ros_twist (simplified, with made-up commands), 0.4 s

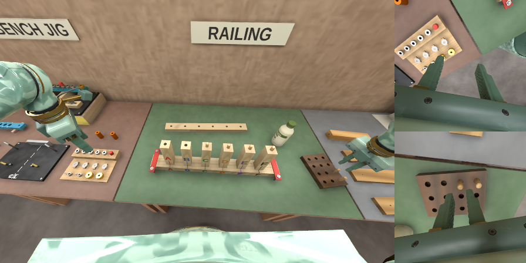R 343 -601 910, -1 0 -100, -97 -25 1, 21. L 378 351 1055, -1 1 -100, -78 -63 1, 53. Base. Head -1 52. Camera 125 -2 1418, 62 -1 -78, -2 -100 0

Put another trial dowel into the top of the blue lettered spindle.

right_twist: {linear: {x: 0.000, y: -0.010, z: -0.010}, angular: {x: 0.00, y: 0.00, z: 0.00}}
right_gripper: {position: 0.021}
left_twist: {linear: {x: 0.000, y: 0.000, z: 0.000}, angular: {x: 0.00, y: 0.00, z: 0.00}}
left_gripper: {position: 0.053}
cmd_vel: {linear: {x: 0.000, y: 0.000}, angular: {z: 0.000}}
head: {pan: 0.00, tilt: 0.00}
